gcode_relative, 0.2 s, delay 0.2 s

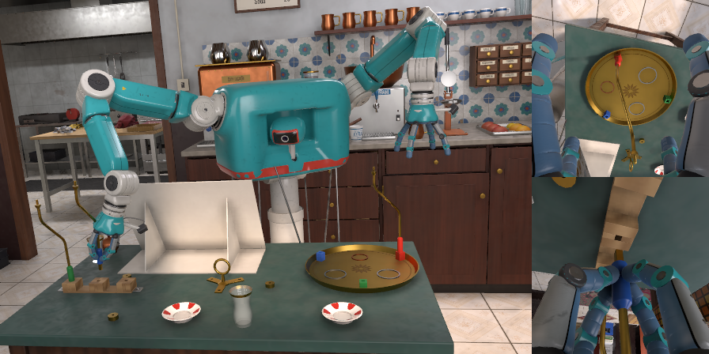R 173 -638 103, -13 -37 -92, 51 -82 26, 9, tips 0 -11 121, 11 0 122, 0 12 123, -11 0 122. L 454 215 323, -1 -1 -100, 90 43 -1, 126, tips 0 72 123, 73 0 123, 0 -73 123, -73 0 123. Base. Camera 1544 -692 575, -90 37 -22, 39 92 -7

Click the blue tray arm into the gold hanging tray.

T1 G91 G1 X30.6 Y38.3 Z1.8 A0.1 B-0.3 C3.5 S0.3
